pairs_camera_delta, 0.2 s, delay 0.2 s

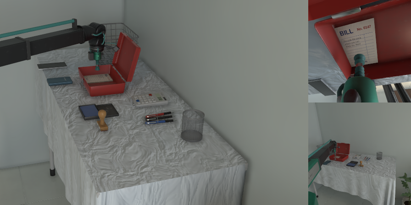R -272 -158 2103, -4 91 42, 35 41 -84, 40. Camera 815, 4 -90 -43

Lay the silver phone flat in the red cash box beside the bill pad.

position x=-56 y=-61 z=+10 rotation rx=-0.1 ry=+0.0 rz=+0.0
